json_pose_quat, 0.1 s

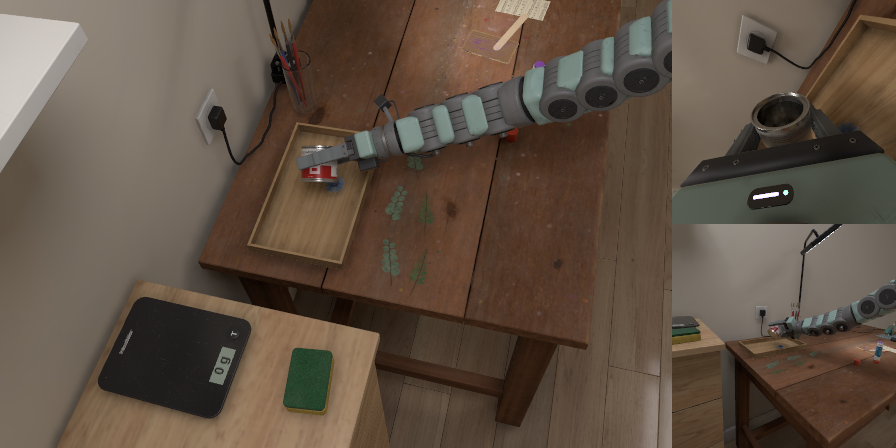R 871 127 859, 91 32 -27, -3 -59 -81, 70. Camera 482 854 1898, 24 -48 -84, -95 -28 -11
{"arm": {"position": [0.871, 0.127, 0.859], "rotation": [0.374, -0.753, 0.259, -0.476], "gripper": 0.070}}

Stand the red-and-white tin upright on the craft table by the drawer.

{"arm": {"position": [0.836, 0.133, 0.860], "rotation": [0.378, -0.760, 0.193, -0.492], "gripper": 0.058}}
